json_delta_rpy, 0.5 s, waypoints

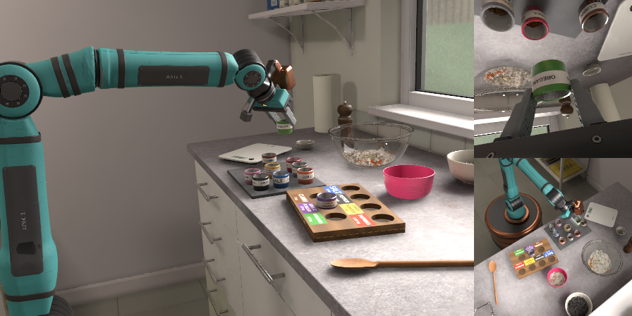R 778 -99 165, 67 20 -72, -28 96 0, 43. Camera -75 -1156 410, 52 81 -25, 83 -56 -7

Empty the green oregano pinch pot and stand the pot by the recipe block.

{"arm": {"position": {"x": 132.1, "y": -57.1, "z": 18.6}, "rotation": {"roll": 0.0, "pitch": -0.6, "yaw": -9.7}, "grip": 0.32}}
